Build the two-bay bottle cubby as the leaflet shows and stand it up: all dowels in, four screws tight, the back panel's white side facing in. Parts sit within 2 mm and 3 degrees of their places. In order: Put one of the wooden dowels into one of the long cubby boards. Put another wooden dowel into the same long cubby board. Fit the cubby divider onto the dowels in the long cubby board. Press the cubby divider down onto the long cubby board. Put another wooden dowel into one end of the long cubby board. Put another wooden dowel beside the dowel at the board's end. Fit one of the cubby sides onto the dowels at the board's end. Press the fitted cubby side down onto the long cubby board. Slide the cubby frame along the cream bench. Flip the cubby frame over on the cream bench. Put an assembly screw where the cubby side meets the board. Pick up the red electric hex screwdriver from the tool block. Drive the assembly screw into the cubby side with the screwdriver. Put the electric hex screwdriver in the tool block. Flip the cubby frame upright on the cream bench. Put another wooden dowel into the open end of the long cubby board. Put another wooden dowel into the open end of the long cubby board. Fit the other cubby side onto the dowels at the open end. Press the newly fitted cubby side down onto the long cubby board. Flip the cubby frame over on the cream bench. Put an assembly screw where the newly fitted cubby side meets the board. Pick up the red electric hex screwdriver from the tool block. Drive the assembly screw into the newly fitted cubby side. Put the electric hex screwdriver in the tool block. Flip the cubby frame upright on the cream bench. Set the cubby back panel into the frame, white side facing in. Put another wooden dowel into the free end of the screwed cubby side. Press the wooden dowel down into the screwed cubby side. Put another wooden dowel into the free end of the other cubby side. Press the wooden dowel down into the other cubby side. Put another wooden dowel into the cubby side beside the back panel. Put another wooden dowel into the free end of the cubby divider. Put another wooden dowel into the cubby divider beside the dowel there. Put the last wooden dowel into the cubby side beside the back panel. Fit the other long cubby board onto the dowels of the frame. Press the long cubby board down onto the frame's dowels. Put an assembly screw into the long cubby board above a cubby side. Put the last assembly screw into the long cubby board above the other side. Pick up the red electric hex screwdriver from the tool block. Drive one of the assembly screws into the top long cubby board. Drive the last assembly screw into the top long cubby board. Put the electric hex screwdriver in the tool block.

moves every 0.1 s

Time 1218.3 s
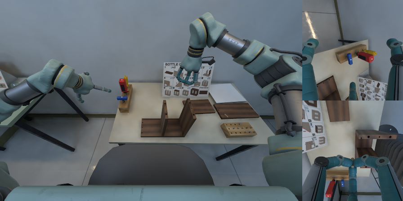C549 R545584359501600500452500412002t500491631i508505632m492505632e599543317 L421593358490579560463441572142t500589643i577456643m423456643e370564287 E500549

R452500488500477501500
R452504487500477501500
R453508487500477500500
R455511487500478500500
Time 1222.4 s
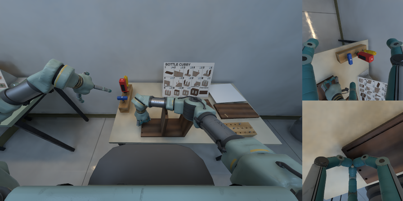C549 R486664345500600500548500412002t500491631i508505632m492505632e550590320 L422593359490579560463441572142t500589643i577456643m423456643e370564287 E500549

R501514499
R501513499
Ri474485471m526485471
hold
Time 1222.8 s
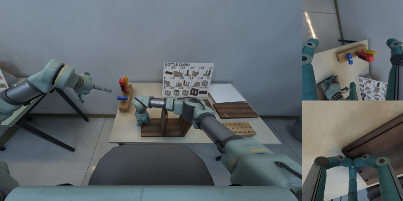C549 R486665347500600501548501412003t500491631i508505632m492505631e549591320 L421593359490579560463441572142t500589643i577456643m423456643e370564288 E500549

R501512499
hold
hold
R501506499
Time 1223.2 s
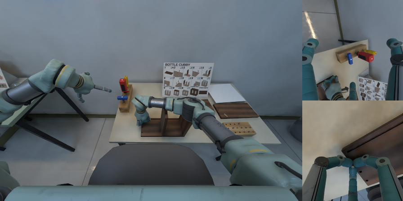C549 R486665347500600501548501412003t500491631i508506631m492505631e549591321 L421593360490579560463441572142t500589643i577456643m423456643e370564289 E500549

R501501499t500515487i479487479m521487479
R501499499t500505496i491495494m508495494
Rt500499500i500501500m500501500
Rt500498500i501501500m499501500
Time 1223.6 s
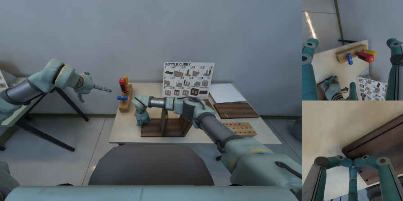C549 R486665346500600500548500412004t500490631i509506632m492506632e549590319 L422593359490580560463441572142t500589643i577456643m423456643e370564287 E500549

Rt500496500i503501500m497501500
Rt500496500i503501500m496501500
Rt500494500i506503500m493503500
Rt500495501i505502500
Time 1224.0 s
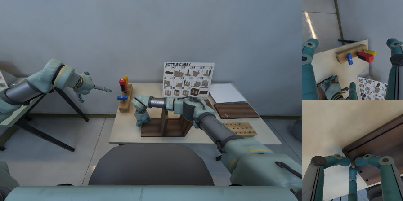C549 R486665346500600500548500412015t500485631i513508632m487508632e550590319 L422593358490579560463441572142t500589643i577456643m423456643e370564287 E500549

Rm496502501
hold
R502497498
R502486498
R502471499
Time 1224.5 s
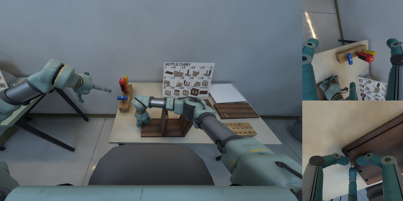C549 R486665345500600500548500412020t500482632i516509632m484509633e550590319 L422593358490579560463441572142t500589643i577456643m423456643e370564287 E500549

R502451499
R503438497500501500500
R505430494500502500500
R507428492500503500500
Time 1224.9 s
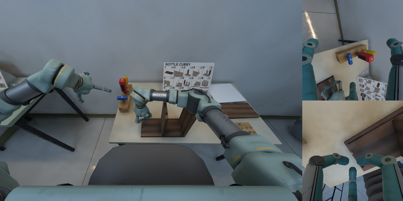C549 R486648345500600501547501412020t500482632i516509632m484509633e553580323 L422593358490579560463441572142t500589643i577456643m423456643e370564287 E500549

R509434491500503500500
R511442490499504500500e513468508
R515446488499505500500e515471506
R518446486499506500500e517471505
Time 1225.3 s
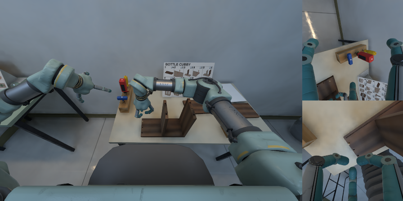C549 R489629342500600500544501410020t500482632i516509632m484509633e559569327 L422593358490579560463441572142t500589643i577456643m423456643e370564287 E500549

R520448484500507500500e521473503
R522452483500507500500
R525456482500509500500
R529458482499510500500
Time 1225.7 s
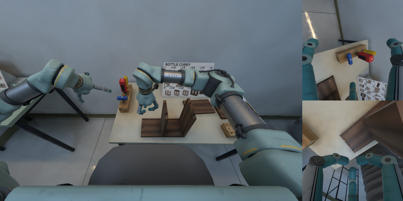C549 R496614337499600501536501407020t500482632i516509632m484509633e566560327 L422593358490579560463441572142t500589643i577456643m423456643e370564287 E500549

R534460481499511499500
R537462480499512499500
R538467480500512500500
R539471481500512500500
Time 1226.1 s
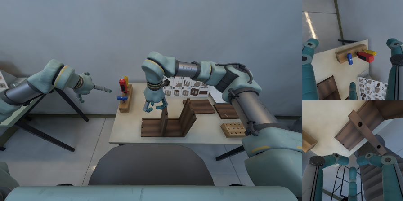C549 R506602331500600501524501403020t500482632i516509632m484509633e576554326 L421593358490579560463441572142t500589643i577456643m423456643e370564287 E500549

R542475481500513500500
R546477481499514500500
R549480482499515500500
R551484482499515500500
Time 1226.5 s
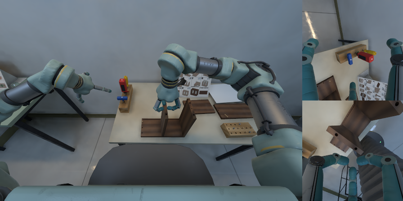C549 R520595326499600500510501400020t500482632i516509632m484509633e588551322 L421593358490579560463441572142t500589643i577456643m423456643e370564287 E500549

R550487484500515499500
R550490486500514499500e544501478
R552493487500515499500
R556496488499516500500
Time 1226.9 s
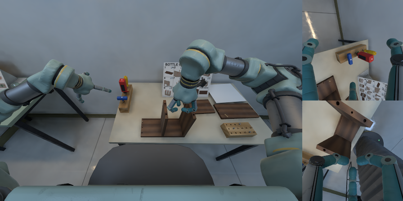C549 R535591321500600501494501400020t500482632i516509632m484509633e603550315 L421593358490579560463441572142t500589643i577456643m423456643e370564287 E500549

R556498489499516500500
R554500491500514500500
R554502492500514500500
R556504493500515500500
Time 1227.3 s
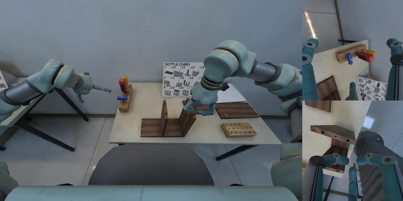C549 R552591318499600500478500403020t500482632i516509632m484509633e618551303 L421593358490579560463441572142t500589643i577456643m423456643e369564287 E500549

R556506494500515500500
R555508495500514499500
R554509497500514499500
R555511498500514499500
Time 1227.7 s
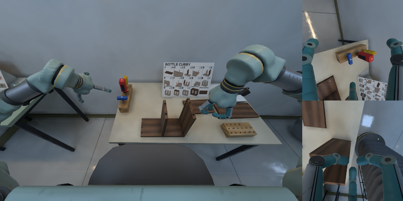C549 R569594317500600500462500407020t500482632i516509632m484509633e631552287 L421593359490579560463441572142t500589643i577456643m423456643e369564287 E500549

R555513500500514500500
R556515500500514500500
R554516501500513500500
R552517502500512499500
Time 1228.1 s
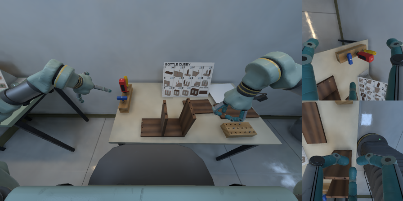C549 R586598317499600500449500414020t500482632i516509632m484509633e639553272 L421593359490579560463441572142t500589643i577456643m423456643e369564287 E500549

R553519503500513499500
R554521505500513499500
R552521505500512500500
R549521505501511500500
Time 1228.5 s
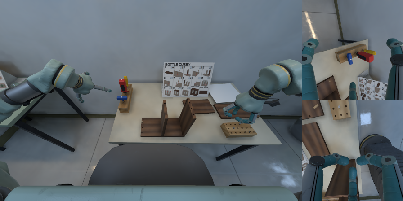C549 R603605319499600499437499422020t500482632i516509632m484509633e643554261 L421593359490579560463441572142t500589643i577456643m423456643e369564287 E500549

R549524506501511499500
R550527507501512499500
R548528507500511499500
R544527507500510499500
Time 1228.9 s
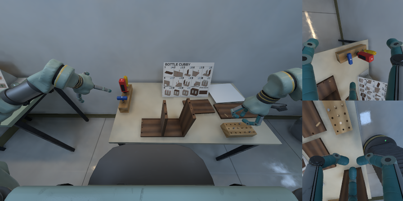C549 R618613321499600500428499430020t500482632i516509632m484509633e644554255 L421593359490579560463441572142t500589643i577456643m423456643e369564287 E500549

R542529508500509500500
R543533509501509500500
R541535509501509499500
R538536509501509499500
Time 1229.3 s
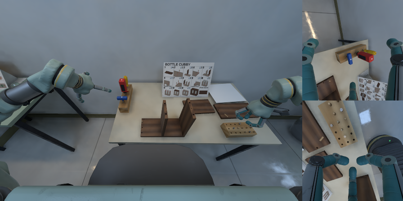C549 R632624324499600500422499438020t500482632i516509632m484509633e644556255 L421593359490579560463441572142t500589643i577456643m423456643e369564287 E500549

R534536508501508499500
R531538508500507499500
R527544507500506499500
R524549507500505499500
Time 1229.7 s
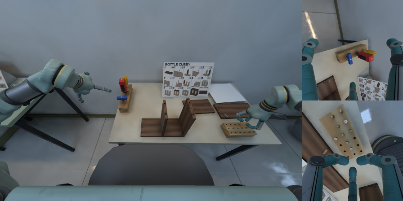C549 R642636327500600500417499444020t500482632i516509632m484509633e643560258 L421593359490579560463441572142t500589643i577456643m423456643e369564287 E500549

R519549505501504500500
R514543503
R508529501
hold
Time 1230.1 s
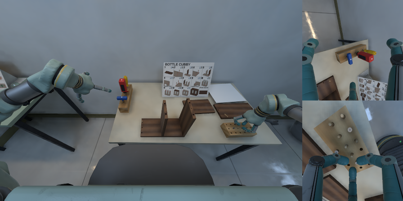C549 R648651328499600500415499447020t500482632i516509632m484509633e640567262 L421593359490579560463441572142t500589643i577456643m423456643e369564287 E500549

hold
hold
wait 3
R499498500
R498498500
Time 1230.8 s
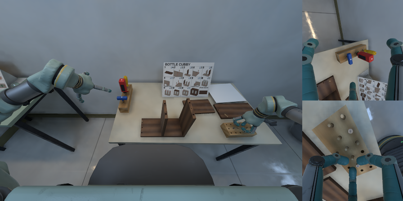C549 R648652328499600500415500447020t500482632i516509632m484509633e640567263 L421593359490579560463441572142t500589643i577456643m423456643e369564287 E500549

hold
hold
hold
hold
R499505499500501499500
